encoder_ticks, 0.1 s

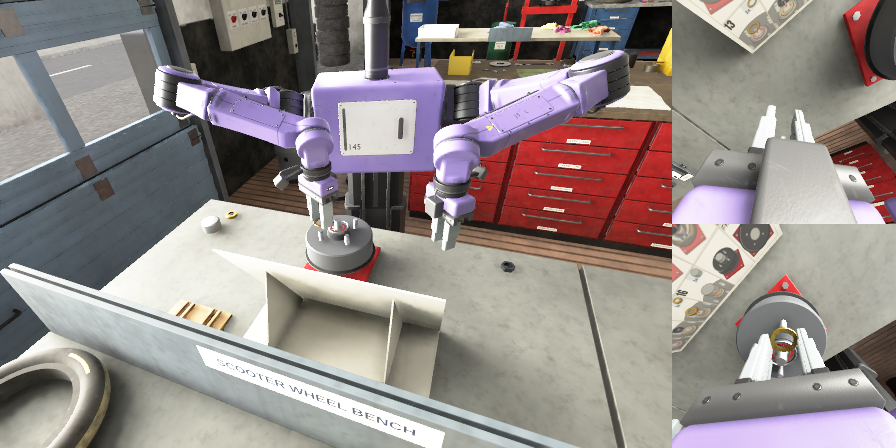R joints 129 50 59 139 -49 -87 -27, 323 -141 171, 0 -1 -100, -73 -68 1, 37. L joints 121 45 63 120 -46 -91 33, 421 140 182, 0 0 -100, -88 -47 0, 25. Torso joints 821. Base. Camera 1030 -16 672, -80 -10 -59, -8 99 -7
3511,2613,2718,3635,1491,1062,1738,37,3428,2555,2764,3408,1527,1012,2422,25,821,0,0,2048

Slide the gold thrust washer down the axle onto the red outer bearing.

3497,2527,2765,3634,1506,1100,1801,27,3427,2553,2764,3408,1525,1014,2423,25,822,0,0,2048
